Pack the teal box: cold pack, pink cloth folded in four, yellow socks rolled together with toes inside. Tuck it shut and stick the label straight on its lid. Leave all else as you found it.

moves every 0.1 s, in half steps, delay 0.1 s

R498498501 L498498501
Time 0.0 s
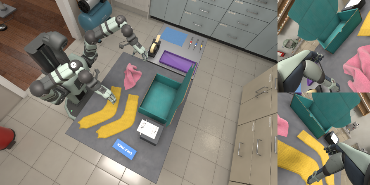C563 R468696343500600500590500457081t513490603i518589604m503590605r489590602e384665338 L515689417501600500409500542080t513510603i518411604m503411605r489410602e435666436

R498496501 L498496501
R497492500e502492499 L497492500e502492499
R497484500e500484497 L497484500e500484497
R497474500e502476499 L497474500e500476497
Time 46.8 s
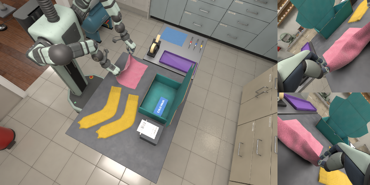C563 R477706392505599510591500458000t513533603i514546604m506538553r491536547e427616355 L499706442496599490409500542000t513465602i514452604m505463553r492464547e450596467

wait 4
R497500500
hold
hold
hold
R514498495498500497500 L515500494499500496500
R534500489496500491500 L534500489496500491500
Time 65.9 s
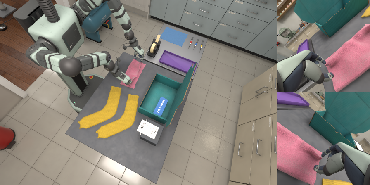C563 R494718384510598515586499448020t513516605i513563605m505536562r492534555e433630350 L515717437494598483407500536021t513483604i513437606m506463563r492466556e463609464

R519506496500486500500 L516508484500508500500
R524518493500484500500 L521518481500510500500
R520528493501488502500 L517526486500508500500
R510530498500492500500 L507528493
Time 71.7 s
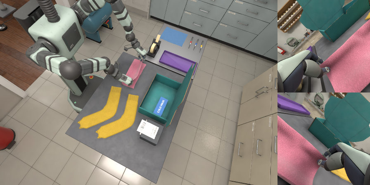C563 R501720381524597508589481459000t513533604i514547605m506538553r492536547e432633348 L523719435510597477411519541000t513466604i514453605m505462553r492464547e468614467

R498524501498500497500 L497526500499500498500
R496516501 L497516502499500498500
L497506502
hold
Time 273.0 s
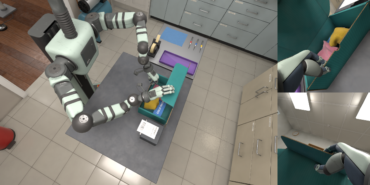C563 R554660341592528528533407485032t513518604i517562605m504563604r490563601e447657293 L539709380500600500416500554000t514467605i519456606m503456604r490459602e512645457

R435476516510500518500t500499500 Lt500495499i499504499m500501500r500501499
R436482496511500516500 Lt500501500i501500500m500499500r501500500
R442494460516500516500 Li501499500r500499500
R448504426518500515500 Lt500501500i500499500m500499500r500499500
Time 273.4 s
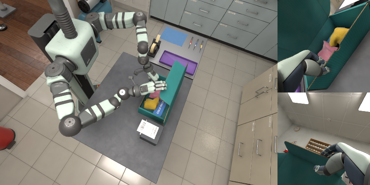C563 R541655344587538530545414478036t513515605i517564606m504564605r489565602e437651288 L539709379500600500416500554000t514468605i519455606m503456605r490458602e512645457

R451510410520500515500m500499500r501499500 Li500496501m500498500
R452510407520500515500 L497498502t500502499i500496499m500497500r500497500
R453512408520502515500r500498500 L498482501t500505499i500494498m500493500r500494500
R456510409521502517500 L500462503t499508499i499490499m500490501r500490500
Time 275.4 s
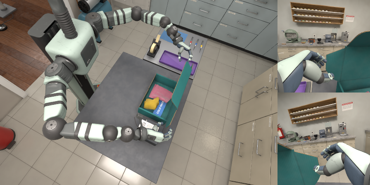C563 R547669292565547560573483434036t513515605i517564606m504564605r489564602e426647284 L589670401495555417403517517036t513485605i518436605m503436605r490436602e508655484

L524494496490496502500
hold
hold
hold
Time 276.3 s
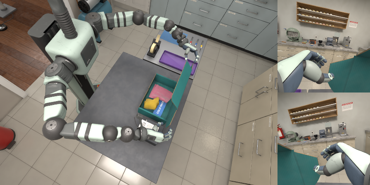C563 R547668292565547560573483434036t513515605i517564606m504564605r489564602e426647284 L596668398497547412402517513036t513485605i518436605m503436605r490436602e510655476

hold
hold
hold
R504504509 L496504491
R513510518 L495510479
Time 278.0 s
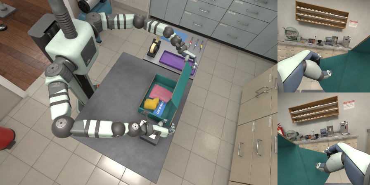C563 R555674299565547560573483434014t513525605i517550606m504553605r489554602e433648287 L596673388498547412402517512016t513476605i518447605m503447605r490446602e511658471

Rt500505500i500493499m500495500r500495500 Lt500495500i500505500m500505500r500505500
Rt500505500m500495500r500495500 Lt500495500i500505500m500505500r500505500
Rt500505500m500495500r500495500 Lt500495500i500506500m500505500r500505500
Rt500501500i500499500m500494500r500495500 Lt500495500i500506500m500505500r500505500
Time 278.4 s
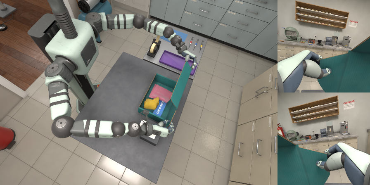C563 R554674299565547560573483434003t513530605i518544606m504547606r489547602e433648287 L596673388498547412402517512004t513470605i518453606m503453605r490452602e511658471

Rt500505498i500497499m500499499r500494500 Lt500495500m500505500r500505500
Rt501511496i500493497m500499498r500494500 Lt500495498i499503498m500501499r500506499
Rt502518493i499490496m500498498r501497499 Lt501487495i499506497m501501498
Rt502518493r501496498 Lt502481492i499508496m501502498
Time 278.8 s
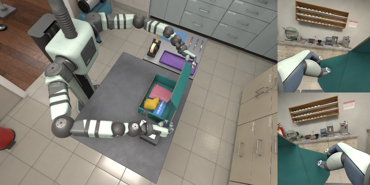C563 R554674299565547560573483434000t513531605i518543605m504544604r489543603e433648287 L596673389498547412402517512000t513469605i517456606m503456605r489457603e511658471

Ri499490496m500497499r501496498 Lm500504498r501504498
R495498503501502502500 L494498502500498503500i499509496m500505498r501505498
R485498513503516505500 L479498505501484509500
R471496525508532511500 L461498508502468513500e488510545
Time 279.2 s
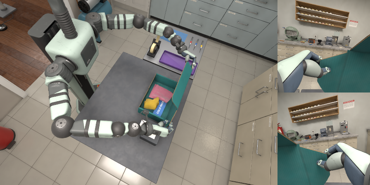C563 R554674299565547559572484433000t513532604i519543605m504543604r489542603e433648286 L595673388498547412402516510000t513467604i517456605m503456605r489457603e511658471

R461496542512544514500 L443498506503456518500e489514540
R462498554516550516500 L436498496501450522500e494506516
R473498563519552513500 L437498480496448522500
R486500566520552511500e579472540 L440500467493448522500
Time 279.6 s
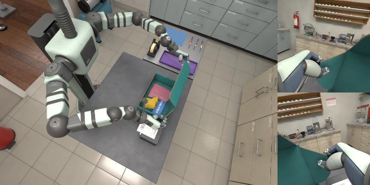C563 R547674306577550540547498412000t512532604i519542605m504544604r489543603e431644286 L585673390521550416403503478000t512467604i516456605m503456605r489457603e509660480

R498502567521552505500 L448500458489448520500
R504504568520552501500 L451502454485450518500
R492514565514540492500e597472579 L446512465483462507500
R477526561507528485500e573470573 L439524477484476494500t500484494m500505498
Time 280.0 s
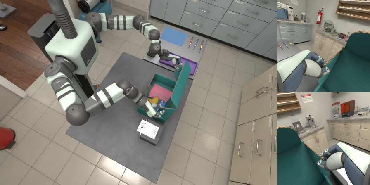C563 R546674317587547515511511401000t514532604i519545606m504544605r490541602e450638297 L577673384546547425419488443001t514467604i516454606m503454605r489458603e512659469

R466538553500516483500e558452579 L439536489485492486500
R462548546495508482500t500515495i497486494m500494497e554426604 L444542500487504485500t501485494i500513495m501510496r501506497
R463554534494506485500e553424634 L451548507491510487500
R467554523492508489500t501516494i497485494m500493497e556448659 L459550504494512487500
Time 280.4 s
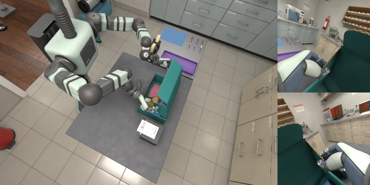C563 R538680324594534502499507400003t514532604i520548607m503548606r489544603e463627315 L567679385558534426423493436003t511467604i516451606m503451607r489456604e511665469

R470554516492508489500e554484670 L462552502494512487500e495446535
R474550508492506489500e542516654 L468550500495512489500e501434512
R476546504493504490500e530536630 L474544501495510489500e503426483
R484532502495502493500m501497498r500498499e518534588 L483530500e504444478
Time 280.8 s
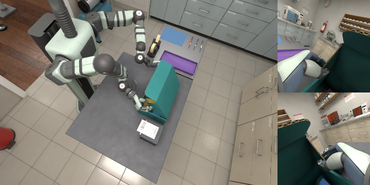C563 R533688326597525493493499400000t514533604i520547607m503545605r490541602e473622348 L561688388559524423421500439002t511467604i516452606m504452607r489456603e510656476

R494516502 L490514497499508498500t505485495m500511494e502472489
Li500515494e500498500
hold
hold
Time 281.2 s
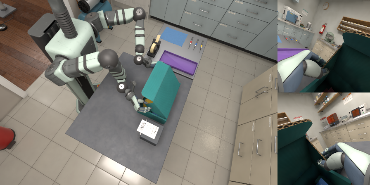C563 R531690326597522491492498400000t514534604i520547607m504545605r489542603e476626359 L560691389559521422420503440002t511467604i516452606m503452606r489456603e511647472

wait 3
Rt500513495i497487495m500497499 Lt503493498i500507498m500505498r501503499
Rt500512495m500498499 Lt500499500i500501500m500501500r500501500
Ri497488496 Lt500501500i500499500m500499500r500499500
Rt500511496
Rm500498500 Lt501500499i500500499m500499499r500499499
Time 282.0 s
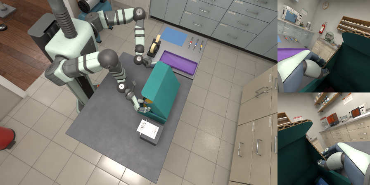C563 R531690326597522491492498400000t514534604i520547607m504546605r489542603e476626359 L560691389558521422419502441006t511470604i516450607m503451607r489455604e511648473

hold
Lt500504500i499497499m500495500r500497499
R500504503t499510496i498489496 Lt501510500i500492499m500491499r500491499
Rm500499499 Lt501512501i501490499m501490499r501489499
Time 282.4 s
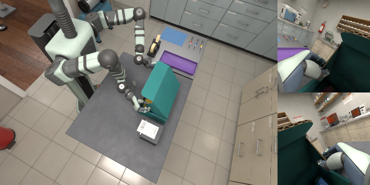C563 R531691326597522491492498400000t514533604i519547607m504546605r489542603e476626359 L559691388557522421419502442009t511471604i516448606m503449606r489453603e511648473

Lt501507500i501492498m500495499r500492500
Lt501502500i501496499r500493500
Li501501500r500497500
L490498502502500506500t500504500i501499501m500497500r500495500
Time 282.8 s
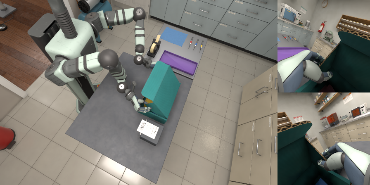C563 R531691326597522492492498400000t513533604i519546607m503546605r489542603e476626359 L559691388557522421418501442028t512480604i517438604m503441605r489442602e511648473

L476498507506502513500t500507500i500495501m500493500r500493500e490554549
L468498513508504519500t500510500i500491500m500490500r500490500e485576555
L469494515509504516500t500511500i500490500m500489500r500489500
L474494511508504514500t500512500i500489500m500489500r500489500e483584521
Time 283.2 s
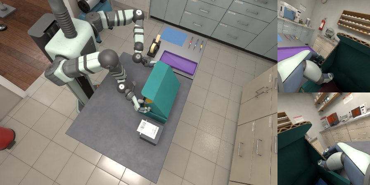C563 R531691326597522492492498400000t513533604i519546606m503546605r489543603e476626359 L555691389553529421418497443039t512486604i518434605m503434605r489434602e509657481

L477494509506504513500t500512500i500490500m500489500r500489500e484582502
L476492507506504513500t500509500i500492500r500492500e488586476
L476488514511506512500t500499500i500502500m500501500r500501500e492574461
L476480522517514510500t501500500i500501500m500501500r500500499e507502478
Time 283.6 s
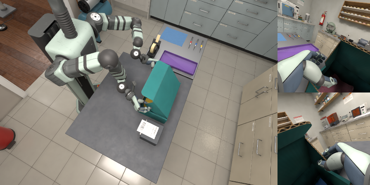C563 R531691327597522492492498400000t513533604i519546606m503546605r489543603e476626359 L550691392548539421417491445066t512500604i518421605m503421605r489421602e506676482

L478476528521520509500t500503500i500497500m500497500r500497500e514426510
Ri499491497 L483470534529526507500r500495500e507402544
L486460536534536500500e487408572
L491450536538546495500e472426576
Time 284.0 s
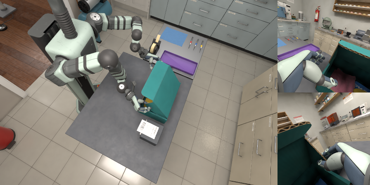C563 R531691326597522492492498400000t513533604i519546606m503546605r489543603e476626359 L546688398534553423411492455070t512502604i518419605m503419605r489419602e507668484

L493448535537550494500
L493448532537550494500e473452548
L493448532538550495500
L492448527538548495500e485452518
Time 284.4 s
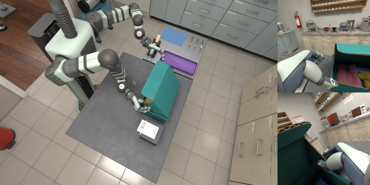C563 R531691327597522492492498400000t513533604i519546607m503546605r489543603e476626359 L543678406511572432401504488072t512503604i518418605m503418605r489418602e501654498

Rt500511496m500500501 L493450522537548494500e491446504
L496450508539550492500e498434487
L496450488538550491500e505422465
L500448458538546488500e512412438
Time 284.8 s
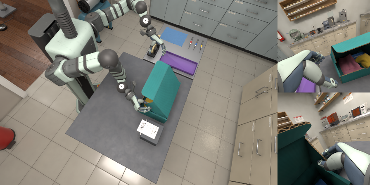C563 R531691327597522492492498400001t513533604i519546607m503546606r489543603e476626359 L542668411494588453403507525072t512503604i518418605m503418605r489418602e499642499

L507452429534542486500e516410411
L509456408530538487500e511412394
L510458400527536486500e503420383
L510462400526534484500e497438375
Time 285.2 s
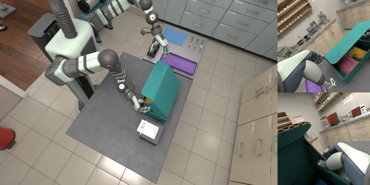C563 R531691327597522492492498400001t513533604i519546607m503546606r489543603e476626359 L543658399491597479417505556072t512503604i518418605m503418605r489418602e501623482

L509468398524532486500e493456368
L509488398519524489500
Rt501511496i498492497m500499499 L506516401511516492500
L503536410505508497500
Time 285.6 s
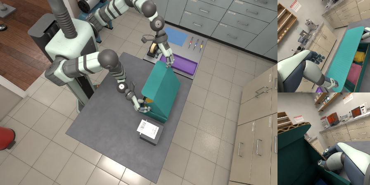C563 R531691327597522492492498400000t513533604i519546607m503546606r489543603e476626359 L546652378498600497432501574072t512503604i518418605m503418605r489418602e499613455

L502546426
L500544448499500498500
L500542476
Rt500506498i500496499r501498499 L499528496
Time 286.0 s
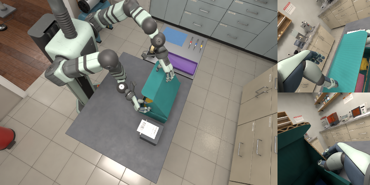C563 R531691326597522492492498400000t513533604i518545606m503546605r489543603e476626359 L546661362499600500435499576072t512503604i518418605m503418605r489418602e499616439

Rt499500500i501500500r500500501 L498514501
Rt500499500i500501500m500501500r500501500
Rt500499500
Rt500499500i499501500m500502500r500502500
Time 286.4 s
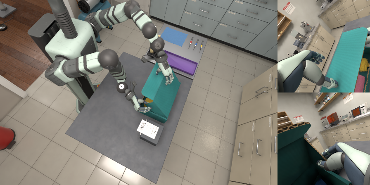C563 R531691327597523492492498400002t513531604i519547607m503546605r489544604e476626359 L547664361500600500435500576072t512503604i518418605m503418605r489418602e500618440

Rt500499500m500502500r500501500
Rt500495500i500507500m500505500r500507500
Rt500491500i500511498m500508500r501508499
Rt500489500i500514499m500510500r501510499 Lt501500500
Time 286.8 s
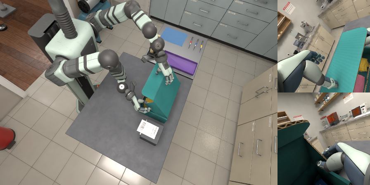C563 R532691327597523492493498400009t513528604i518551607m503550605r489548603e476626359 L547664361500600500435500576072t512503604i518418605m503418605r489418602e500618440

Rt499493500i500507499
Ri500502500r500507500
Ri500498500m500501500
R488498504503498505500t500498501i500501500m500502500r500505500e493484500 Lt501501501
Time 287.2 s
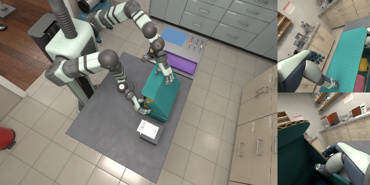C563 R532691327597523492493498400026t512520604i518560605m503559605r490558602e476626359 L547664361500600500435500576072t513503604i518418605m503418605r489418602e500618440

R472496510507490517500i500501500e478456493
R454494515512484528500t500499500
R441492517515480536500
R444486500514484544500t500505500i500496500m500496500r500496500 Lt500500499
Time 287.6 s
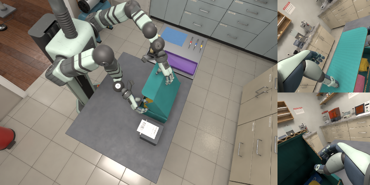C563 R525691329593537502500504400029t512518605i518560605m503560605r490561602e471617357 L547664361500600500435500576073t513504605i518418605m503418605r489418602e500618440

R457476467507492551500i500495500m500495500r500495500
R472468436503500559500t500505500i500494500m500494500r500495500 Lt499500499
R483466414498506563500t500505500i500494500m500494500r500495500
R495466406493506563500t500505500i500494500m500494500r500495500
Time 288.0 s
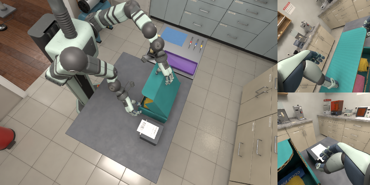C563 R516687320572569507500511401019t512523605i518555606m503555606r490556602e451599335 L546664361500600500435500576073t513504604i518418605m503418605r489418602e500618440

R503468403490500563500t500505500i500494500m500494500r500495500
R520478417490484549500t500505500i500494500m500494500r500495500
R546496441492462527500t500505500i500494500m500494500r500495500
R563510461497446510500t500505500i500494500m500494500r500494500
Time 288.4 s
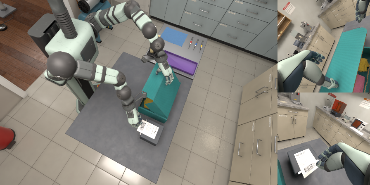C563 R518683301541591505503505400006t513529605i518548606m503548606r490550602e444597327 L547664361500600500435500576073t513504604i518418605m503418605r489418602e500618440

R570518478500438497500t500505500i500495500m500495500r500494500
R571520487501436492500t500506499r500494500 Lt500499500
R574520490503436490500i499495499m500498499
R575520492503436490500t501509497i499493498m500497498
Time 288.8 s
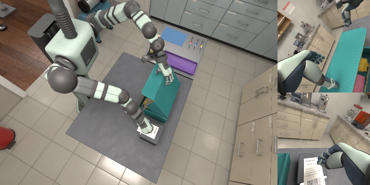C563 R533686296535591523545505411000t513534605i518543606m503542606r490543603e445604317 L546664361500600500435500576073t512504604i518418605m503418605r489418602e500618440

R576520490505436489500t501507498i499495498
R576522493505438489500t501504499i500498499m500499500 Lt501499501
R575524499503440490500i500497499
R575530513503446490500
